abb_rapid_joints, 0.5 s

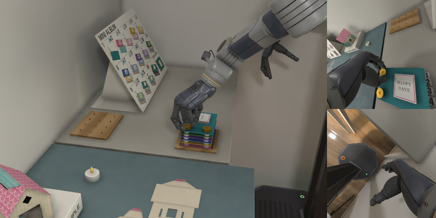R joints 2 -45 -4 142 2 -101 0, 103 -169 878, -65 4 -76, 76 7 -64, 96, tips 15 -12 123, 21 106 124, 4 106 125, -13 107 122, -28 104 102. L joints 71 88 -133 117 20 -59 111, 399 333 870, 1 1 -100, -87 -50 -1, 16, tips 16 -32 124, 24 -62 125, 6 -63 125, -10 -41 57, -21 -40 52. Torso joints 626. Base. Camera 273 1249 1401, 19 -87 -46, -98 -21 0
T_ROB_R: MoveAbsJ [1.9,-44.8,-4.1,142.4,1.7,-101.0,-0.3], vmax, fine, tool0;
T_ROB_R: g_MoveTo 96.0;
T_ROB_R: Set_thumb [14.9,-12.0,123.1];
T_ROB_R: Set_index [21.1,105.7,124.2];
T_ROB_R: Set_middle [3.9,106.3,125.3];
T_ROB_R: Set_ring [-12.5,106.7,121.6];
T_ROB_R: Set_little [-28.2,104.4,102.2];
T_ROB_L: MoveAbsJ [70.9,87.8,-133.3,116.6,19.8,-59.1,110.8], vmax, fine, tool0;
T_ROB_L: g_MoveTo 15.9;
T_ROB_L: Set_thumb [16.0,-31.6,123.8];
T_ROB_L: Set_index [23.9,-61.7,125.2];
T_ROB_L: Set_middle [6.0,-63.3,124.7];
T_ROB_L: Set_ring [-9.7,-41.2,57.4];
T_ROB_L: Set_little [-21.4,-40.3,51.8];
Set_torso [626.0];
Set_base [0.0,0.0,0.0];

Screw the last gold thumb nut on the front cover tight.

T_ROB_R: MoveAbsJ [1.9,-44.9,-4.2,142.1,1.7,-100.4,-0.3], vmax, fine, tool0;
T_ROB_L: MoveAbsJ [75.3,99.1,-141.7,102.6,3.2,3.4,81.3], vmax, fine, tool0;
T_ROB_L: g_MoveTo 1.4;
T_ROB_L: Set_thumb [16.1,-46.3,118.8];
T_ROB_L: Set_index [22.6,-54.4,122.3];
T_ROB_L: Set_middle [5.9,-55.9,122.0];
T_ROB_L: Set_ring [-9.7,-42.1,55.8];
T_ROB_L: Set_little [-21.2,-40.3,51.4];
Set_torso [628.4];
